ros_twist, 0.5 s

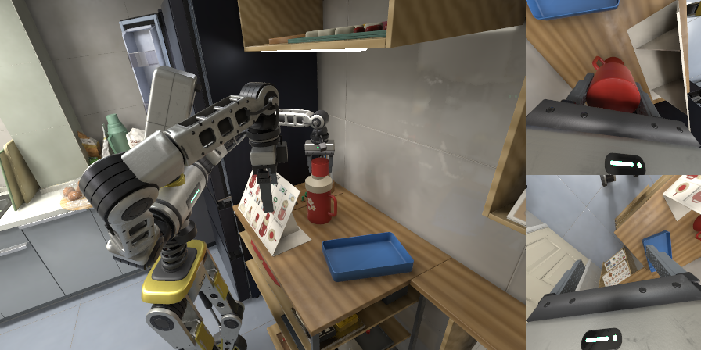R 373 -153 1316, 0 0 -100, 0 100 0, 110. L 516 324 1124, 0 1 -100, -99 17 0, 68. Base. Camera 451 -673 1630, -15 88 -46, 99 11 -12

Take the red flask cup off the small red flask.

right_twist: {linear: {x: 0.000, y: 0.000, z: 0.000}, angular: {x: 0.00, y: 0.00, z: 0.00}}
right_gripper: {position: 0.110}
left_twist: {linear: {x: -0.012, y: -0.217, z: -0.086}, angular: {x: -0.01, y: 0.00, z: 1.35}}
left_gripper: {position: 0.058}
cmd_vel: {linear: {x: 0.000, y: 0.000}, angular: {z: 0.000}}
